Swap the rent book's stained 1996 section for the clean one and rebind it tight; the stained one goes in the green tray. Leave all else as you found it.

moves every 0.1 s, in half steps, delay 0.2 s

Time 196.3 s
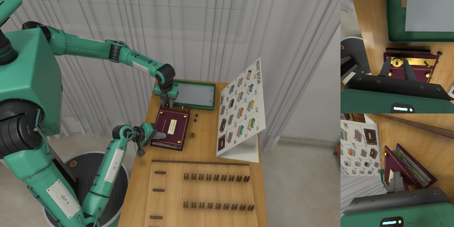C551 R489737409577555531449583479000e415731308 L491737455502600500597498477033e423700517

L498500500500430500500
hold
hold
L498498500500500498500
hold
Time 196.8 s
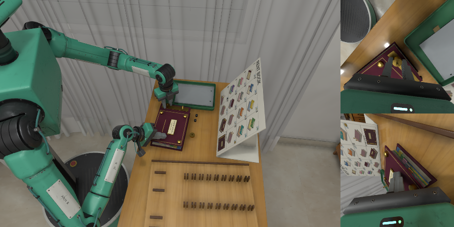C551 R489737409577555531449583479000e415731308 L491737455502600500588499548025e421707512

hold
L498498500502550500500
L498498500502600498500
L498498500502622498500e517456531
L498498500502622498500
L498498500502622498500
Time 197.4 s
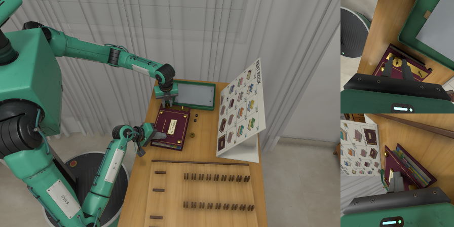C551 R489737409577555531449583479000e415731308 L491737455502600499600498504025e422704515

L498498500502624498500
L498498500502624498500e515460519
L498498500502622500500
L498498500502622500500
L498498500504622500500
